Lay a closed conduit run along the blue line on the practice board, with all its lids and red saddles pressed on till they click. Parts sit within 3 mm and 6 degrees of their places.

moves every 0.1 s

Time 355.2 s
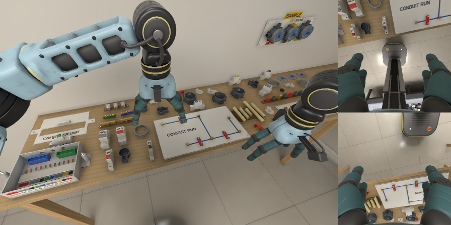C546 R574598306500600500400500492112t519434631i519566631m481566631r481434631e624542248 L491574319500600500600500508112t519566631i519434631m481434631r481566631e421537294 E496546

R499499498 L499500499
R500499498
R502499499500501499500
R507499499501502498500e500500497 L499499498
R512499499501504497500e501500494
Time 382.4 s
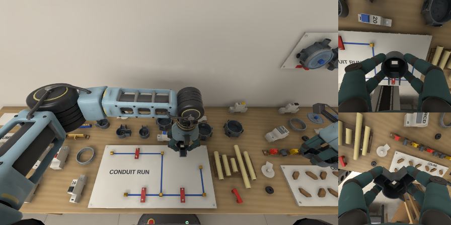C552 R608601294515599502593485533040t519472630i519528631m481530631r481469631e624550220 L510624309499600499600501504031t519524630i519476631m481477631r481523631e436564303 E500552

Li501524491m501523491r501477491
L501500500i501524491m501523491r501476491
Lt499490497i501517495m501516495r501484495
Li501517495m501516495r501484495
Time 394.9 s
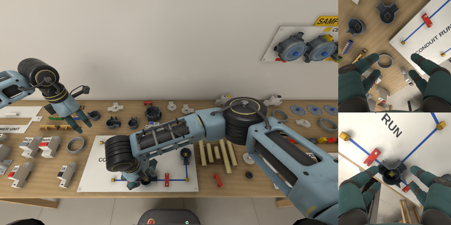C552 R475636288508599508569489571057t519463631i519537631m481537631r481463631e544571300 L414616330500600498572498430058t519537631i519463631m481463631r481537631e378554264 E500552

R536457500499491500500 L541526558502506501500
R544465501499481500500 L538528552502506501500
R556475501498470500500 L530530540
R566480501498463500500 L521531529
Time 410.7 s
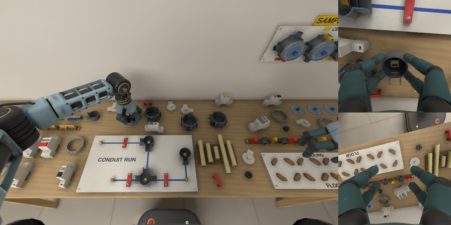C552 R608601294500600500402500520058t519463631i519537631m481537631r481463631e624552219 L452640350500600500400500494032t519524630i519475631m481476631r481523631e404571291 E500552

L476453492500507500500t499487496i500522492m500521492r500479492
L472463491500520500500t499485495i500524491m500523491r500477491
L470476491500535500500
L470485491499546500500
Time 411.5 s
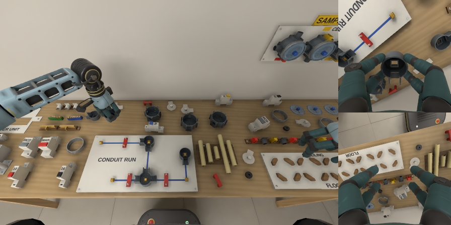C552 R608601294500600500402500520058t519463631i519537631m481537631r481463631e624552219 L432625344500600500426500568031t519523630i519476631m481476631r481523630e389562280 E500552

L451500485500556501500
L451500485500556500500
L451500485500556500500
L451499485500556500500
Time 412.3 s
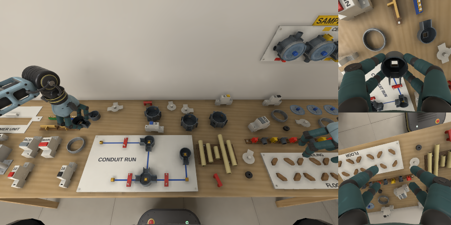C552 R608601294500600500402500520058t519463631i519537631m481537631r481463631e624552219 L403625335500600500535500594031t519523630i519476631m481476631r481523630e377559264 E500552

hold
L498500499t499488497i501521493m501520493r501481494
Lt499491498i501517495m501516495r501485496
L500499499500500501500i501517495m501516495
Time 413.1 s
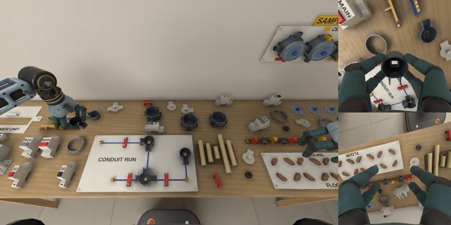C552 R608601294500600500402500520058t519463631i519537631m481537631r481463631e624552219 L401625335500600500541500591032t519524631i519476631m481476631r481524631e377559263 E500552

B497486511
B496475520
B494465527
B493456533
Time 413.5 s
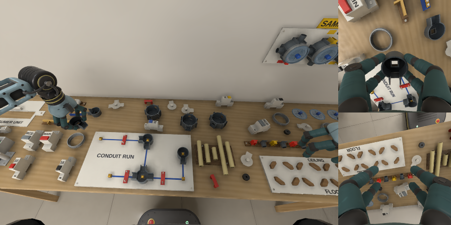C552 R609600294501600500402501520058t519463631i519537631m481537631r481463631e626552219 L402625335500600500541500591032t519524631i519476631m481476631r481524631e379559263 E500552

B491449539
B491443544
B491439547
B491437549
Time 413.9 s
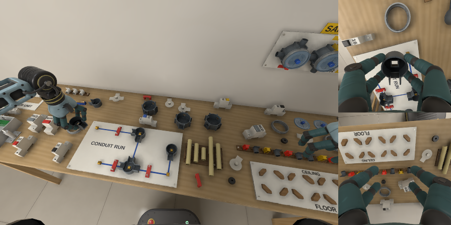C552 R608601294500600500402500520058t519463631i519537631m481537631r481463631e625552220 L401625335500600500541500591032t519524631i519476631m481476631r481524631e377559263 E500552

B490436549
B490437549
B491439547
B492444543
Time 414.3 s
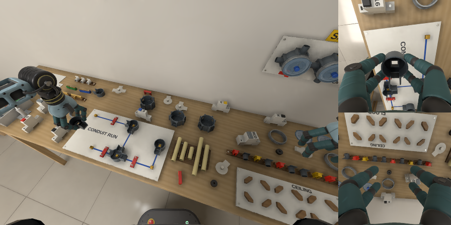C552 R608601294500600500402500520058t519463631i519537631m481537631r481463631e624552220 L401625335500600500541500591032t519524631i519476631m481476631r481524631e377559263 E500552

B492450538
B493458533
L497501499500500499500 B494466526
B496476519
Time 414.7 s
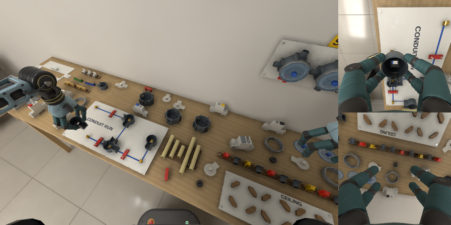C552 R608601294500600500402500520058t519463631i519537631m481537631r481463631e623552220 L400625335500600500541500591032t519524631i519476631m481476631r481524631e376559263 E500552

B498486511
hold
hold
hold
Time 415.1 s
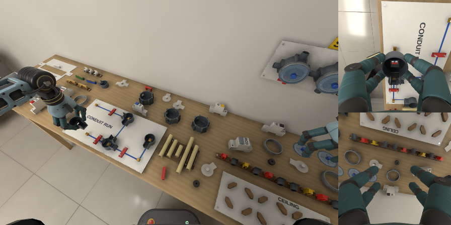C552 R608601294500600500402500520058t519463631i519537631m481537631r481463631e623552219 L400625335500600500541500591032t519524631i519476631m481476631r481524631e376559263 E500552

hold
hold
hold
hold
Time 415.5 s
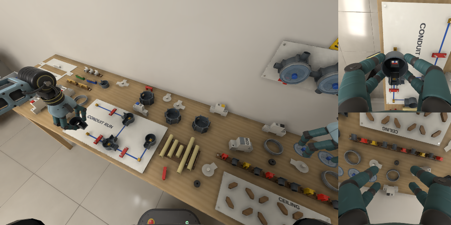C552 R608601294500600500402500520058t519463631i519537631m481537631r481463631e624552219 L401625335500600500541500591032t519524631i519476631m481476631r481524631e377559263 E500552

hold
hold
L499512499
L499525500500501500500
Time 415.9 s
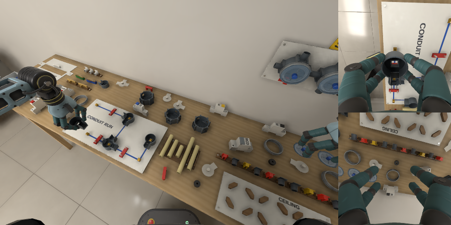C552 R608601294500600500402500520058t519463631i519537631m481537631r481463631e624552219 L401626335500600500541500591032t519524631i519476631m481476631r481524631e377559263 E500552

L499535500
L499535501t500489497i501518494m501517494r501482494
L499525500501501500500t500487497i501521493m501520493r501480493
Lt500486496i501523492m501522492r501478492
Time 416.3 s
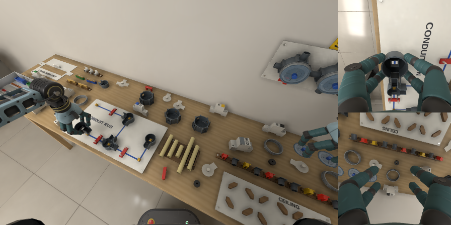C552 R608601294500600500402500520058t519463631i519537631m481537631r481463631e624552219 L400637335500600499542500591032t519524631i519476631m481477631r481524631e378562264 E500552

Lt499488497i501521493m501519493r501480493
Lt499491498i501517495m501516495r501484495
Li501517495m501516495r501484495
L500500499i501517495m501516495r501484495
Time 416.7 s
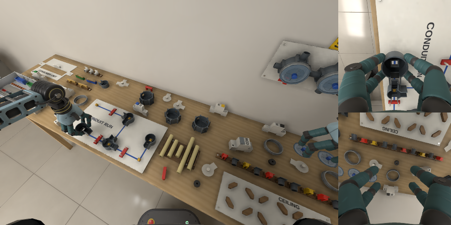C552 R608601294500600500402500520058t519463631i519537631m481537631r481463631e624552219 L400638335500600500543500590032t519524631i519476631m481477631r481524631e378562265 E500552

L500502499500501500500i501517495m501516495r501484495
L501507499499503500500t499490497i501517495m501516495r501484495
L501512499499504500500i501517495m501516495r501484495
L501517499i501517495m501516495r501484495
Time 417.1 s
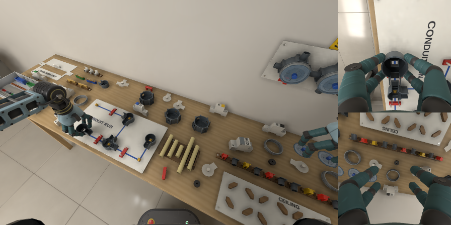C552 R608601294500600500402500520058t519463631i519537631m481537631r481463631e624552219 L401640335500600499545500589032t519524631i519476631m481477631r481524631e379563265 E500552

L501518499i501517495m501516495r501484495
L500516499i501517495m501516495r501484495
L500513499i501517495m501516495r501484495
L500511498i501517495m501516495r501484495
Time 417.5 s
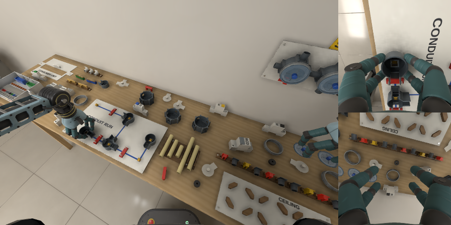C552 R608601294500600500402500520058t519463631i519537631m481537631r481463631e624552219 L401645335500600499546501589032t519524631i519476631m481477631r481524631e380565266 E500552

L500509498i501517495m501516495r501484495
L500505499i501517495m501516495r501484495
Li501517495m501516495r501484495
Li501517495m501516495r501484495
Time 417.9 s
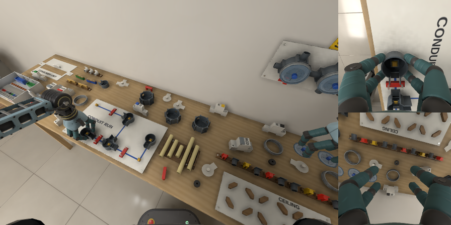C552 R608601294500600500402500520058t519463631i519537631m481537631r481463631e624552219 L401648335500600499546501589032t519524631i519476631m481476631r481524631e380566267 E500552

Li501517495m501516495r501484495
Li501517495m501516495r501484495
R502500498500501500500 Lt500493498i501513496m501512496r501488496
R514505490500507500500 Lt500497500i500504499m500504499r500496499
R530511481500515500500 L500499499t500501500i500499500m500499500r500501500
R547517471500523500500 Lt500503500i500497500m500497500r500503500
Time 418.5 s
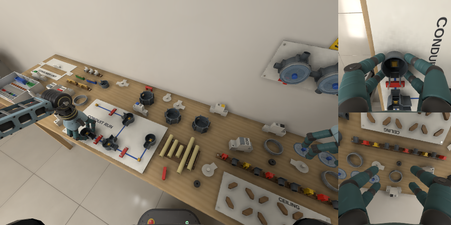C552 R612602291500600499404500527058t519463631i519537631m481537631r481463631e623552216 L401648335500600499546500589034t519525631i519474631m481475631r481525631e380566266 E500552

R559520464500528500500e486501465 L500497499t500505500i500495500m500495500r500505500
R565523459500532499500e484503465 L500490499t500506500i500495500m500494500r500506500
R568524457500533499500e486504472 L500480499t500504500
R568525457500534499500 L499469498m500498500
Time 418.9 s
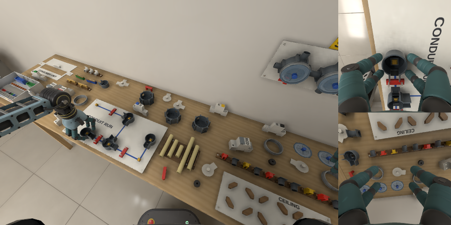C552 R633610280499600500419499558058t519463631i519537631m481537631r481463631e618553204 L401645335500600500546500589045t519531631i519470631m481470631r481530631e380565266 E500552

R569525457500534499500 L498462495r500501500
R569525457500535499500 L496453489
R568525458500536499500e499506499 L494447480500501500500
R562526461500535498500 L490446467500505500500
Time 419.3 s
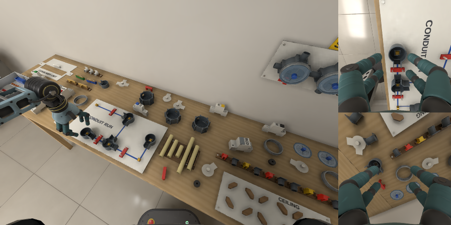C552 R656619266499600500448499585058t519463631i519537631m481537631r481463631e617553201 L400631332500600500546500589046t519531631i519469631m481469631r481531631e376560261 E500552

R554527466500532498500 L486448455500510500500
R542530473499522498500 L482453444499513500500
R531531480 L480457437499514500500
R518523488 L479461433499514500500
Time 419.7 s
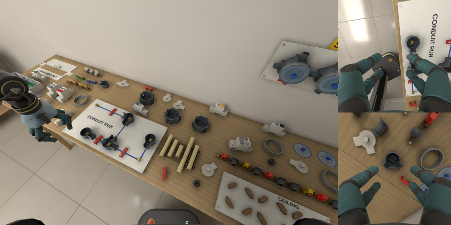C552 R672629256499600500474500597058t519463631i519537631m481537631r481463631e618556205 L395614316500600501557500582046t519531631i519469631m481469631r481531631e371552243 E500552

L479463433499514500500e501483428
L481468441499512500500e506488435
R500500500 L485475452499509499500e509492449
L491485470499506499500
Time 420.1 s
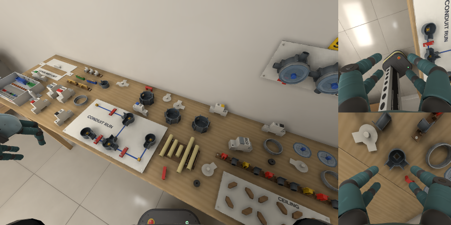C552 R674632255500600500475500597058t519463631i519537631m481537631r481463631e619556207 L389603296499600501568499573046t519531631i519469631m481469631r481531631e372547221 E500552

L495493485
hold
hold
hold
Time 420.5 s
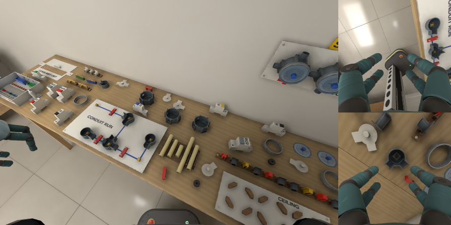C552 R674632255500600500475501597058t519463631i519537631m481537631r481463631e619556206 L388601292500600501570500572046t519531631i519469631m481469631r481531631e373546217 E500552

hold
hold
R497515501
R495530503501500501500
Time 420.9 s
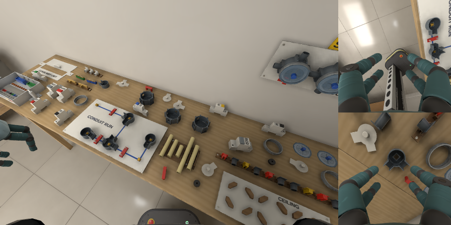C552 R674634255500600500475501597058t519463631i519537631m481537631r481463631e619557207 L388601292500600501570500572046t519531631i519469631m481469631r481531631e374546217 E500552

R495540503
R496540503
R498535501
R498527500e502510508
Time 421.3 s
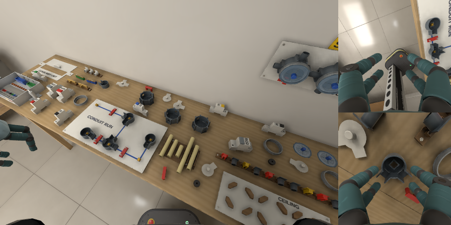C552 R672647256499600500475500597058t519463631i519537631m481537631r481463631e620559210 L388601292500600500570500572046t519531631i519469631m481469631r481531631e373546217 E500552

R499516499500500499500
hold
R500502499
hold
hold
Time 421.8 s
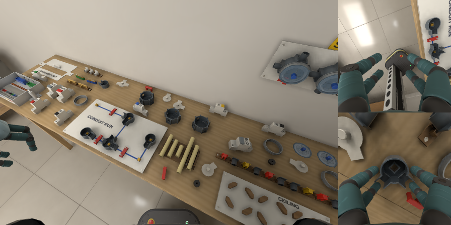C552 R672651256500600500475500597058t519463631i519537631m481537631r481463631e621561211 L388601292500600500570500572046t519531631i519469631m481469631r481531631e373546217 E500552

hold
Rt500505500i500495500m500495500r500505500
hold
R499500500t500505500i500495500m500495500r500505500
Rt500505500i500495500m500495500r500505500
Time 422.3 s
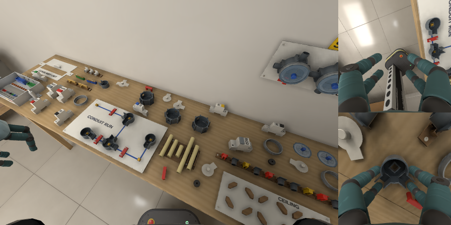C552 R672651256500600500475500597048t519468631i519533631m481533631r481467631e621561212 L388601292500600500570500572046t519531631i519469631m481469631r481531631e373546217 E500552

Ri500495500m500495500r500505500
Rt500505499i500492499m500492499r500508499
Rt500511497i500482496m500484496r500516496
Rt500517495i500474492m500477493r500523492
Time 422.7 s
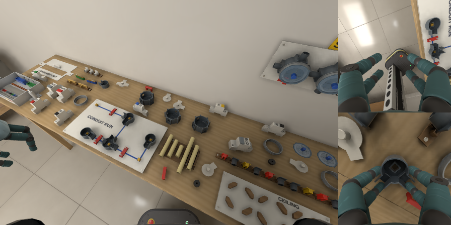C552 R672651256500600500475500597044t519470631i519531631m481529631r481472631e621561212 L388601292500600500570500572046t519531631i519469631m481469631r481531631e373546217 E500552

R500494500t500516496r500522493
R500485500
R499475500
R498467500
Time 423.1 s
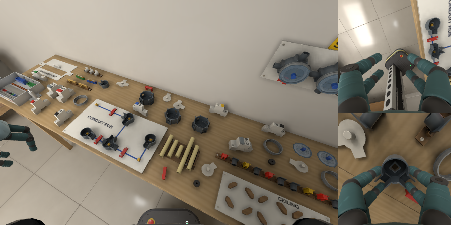C552 R672645256500600500475500597044t519471630i519531631m481528630r481473630e620560210 L388601292500600500570500572046t519531631i519469631m481469631r481531631e373546217 E500552

R493459501
R484451503
R470452507500497500500
R455460511500491500500e487491476
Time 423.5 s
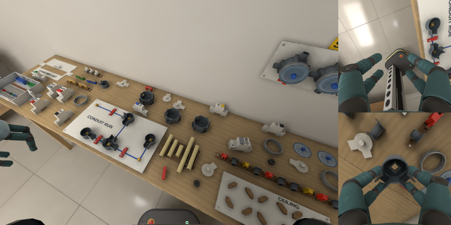C552 R666630258500600500473500596044t519471630i519531631m481528630r481473630e617556204 L388601292500600500570500572046t519531631i519469631m481469631r481531631e373546217 E500552

R442473515500485501500e486495477
R431485518500481501500e487496480
R424493519500480501500e489494484
R420498520500480501500e492496489
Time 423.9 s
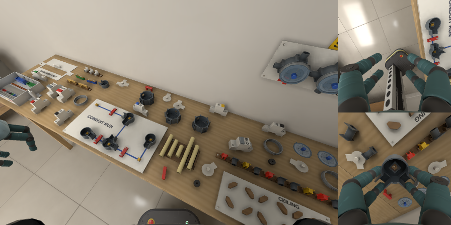C552 R644625264501600500454500589044t519471630i519531631m481528630r481473630e613553196 L388601292500600500570500572046t519531631i519469631m481469631r481531631e373546217 E500552

R419499521500481501500e496496494
R419500521500481502500e501499501
R420500523500481502500e508498511
R421500526500481502500e515501522
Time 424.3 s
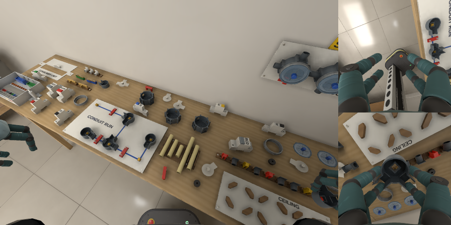C552 R618625271501600500436501577044t519471630i519531631m481528630r481473630e613552196 L388601292500600501570500572046t519531631i519469631m481469631r481531631e374546217 E500552

R425500533500481501500e524502538
R430500541500481501500e530504555
R432501546500481502500e531505572
R432501547500482502500
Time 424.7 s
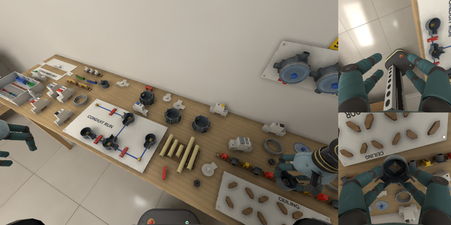C552 R594625284501600500421501561044t519471630i519531631m481528630r481473630e622553212 L388601292500600501570500572046t519531631i519469631m481469631r481531631e374546217 E500552

R430500543500483501500
R426500535500484501500
R422499525501484501500
R419500516501485501500
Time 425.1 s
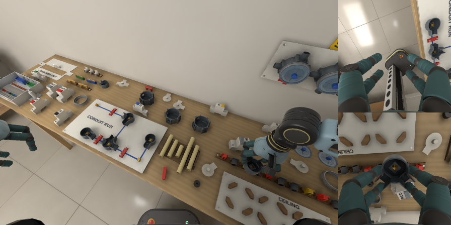C552 R573625295501600499412501547044t519471630i519531631m481528630r481473630e626553243 L388601292500600500570500572046t519531631i519469631m481469631r481531631e374546217 E500552

R418500505501484501500e477499588
R418500496500484501500e468499585
R418499491500482501500e456499583
R418499489500481501500e445502579
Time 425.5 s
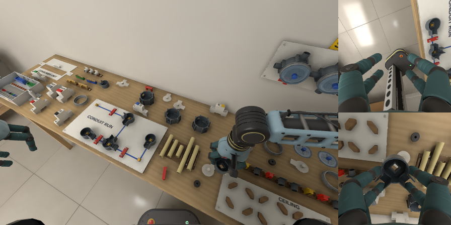C552 R543625295501600500404501528044t519471630i519531631m481528630r481473630e616553272 L388601292500600500570500572046t519531631i519469631m481469631r481531631e374546217 E500552

R418500494500481502500e436504572
R418500503500481502500e429506563
R419500510500481502500e423504553
R419499515500481501500
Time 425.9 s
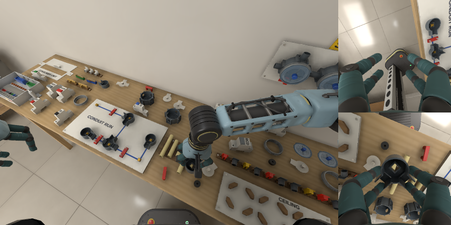C552 R516625296501600499400501506044t519471630i519531631m481528630r481473630e594555295 L388601292500600500570500572046t519531631i519469631m481469631r481531631e374546217 E500552

R420499517500481501500
R420499518500481501500
R421500518501479502500
R423502518501475502500
